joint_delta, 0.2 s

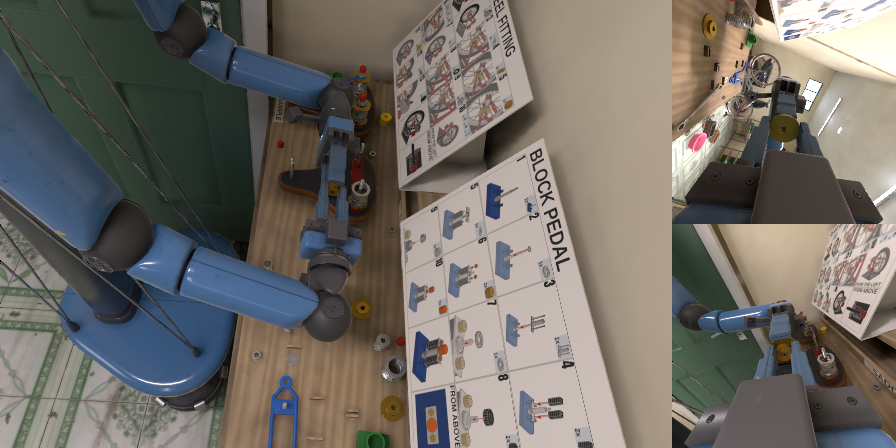R joints 12 10 71 88 -102 -89, 482 -77 203, 0 100 0, 98 0 -17, 22. L joints -7 9 72 91 -83 1, 481 -56 203, 0 -100 1, 17 1 99, 40. Torso joints 815. Base. Camera 432 -544 865, 7 52 -85, 99 3 11

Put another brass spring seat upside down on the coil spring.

R500499501500500500511 L500500500501500500494 B500500500
